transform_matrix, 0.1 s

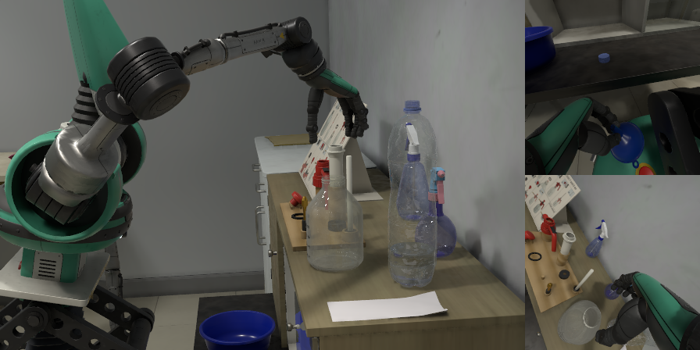R 567 -67 1127, 0 0 -100, 87 49 0, 77, tips 15 1 124, 21 93 125, 4 93 125, -12 94 122, -28 94 107. L 150 193 371, 1 -50 -86, -99 -13 6, 6, tips 15 -37 124, 24 -59 126, 6 -57 124, -10 -43 56, -22 -42 51. Base. Camera 363 -1371 1331, 5 98 -21, 100 -6 -5
right matrix: -0.494 0.870 0.002 0.567 0.870 0.494 0.004 -0.067 0.002 0.003 -1.000 1.127; gripper: 0.077; thumb: 0.015 0.001 0.124; index: 0.021 0.093 0.125; middle: 0.004 0.093 0.125; ring: -0.012 0.094 0.122; little: -0.028 0.094 0.107
left matrix: 0.141 -0.990 0.008 0.150 -0.854 -0.125 -0.504 0.193 0.500 0.064 -0.864 0.371; gripper: 0.006; thumb: 0.015 -0.037 0.124; index: 0.024 -0.059 0.126; middle: 0.006 -0.057 0.124; ring: -0.010 -0.043 0.056; little: -0.022 -0.042 0.051
base: 0.000 0.000 0.000

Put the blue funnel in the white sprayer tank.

right matrix: -0.494 0.870 0.003 0.566 0.870 0.494 0.004 -0.067 0.002 0.004 -1.000 1.126; thumb: 0.015 0.000 0.125; index: 0.021 0.093 0.126; ring: -0.013 0.094 0.122; little: -0.027 0.094 0.108
left matrix: 0.141 -0.990 0.008 0.150 -0.855 -0.126 -0.504 0.193 0.500 0.064 -0.864 0.382; gripper: 0.000; thumb: 0.017 -0.051 0.119; index: 0.022 -0.050 0.122; middle: 0.006 -0.052 0.122; ring: -0.011 -0.042 0.056
